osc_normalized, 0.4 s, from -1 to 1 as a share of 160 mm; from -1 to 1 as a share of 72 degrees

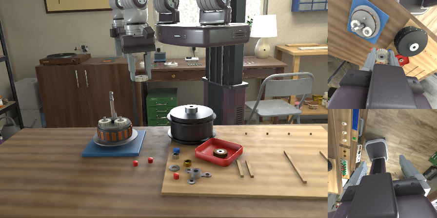R 317 -148 247, 0 0 -100, 0 -100 0, 94. L 415 303 237, -1 0 -100, -98 19 1, 37. Base. Camera 726 1093 412, -41 -85 -32, -89 45 -4

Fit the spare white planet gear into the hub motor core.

[-0.001, -0.002, 0.000, 0.000, 0.000, 0.000, -1.00, 0.328, -0.434, -0.028, 0.001, 0.000, -0.076, 1.00, 0.000, 0.000, 0.000]
